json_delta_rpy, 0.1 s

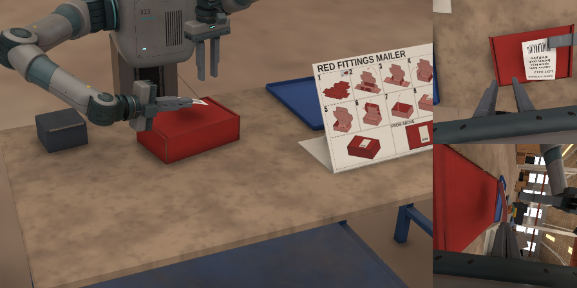R 639 -94 149, -22 96 -19, -4 18 98, 0. L 537 8 177, 0 0 -100, 23 -97 0, 34. Base. Camera 2156 -630 917, -81 33 -49, 38 93 1

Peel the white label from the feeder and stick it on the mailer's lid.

{"right": {"position": {"x": 1.2, "y": -0.7, "z": -0.1}}}
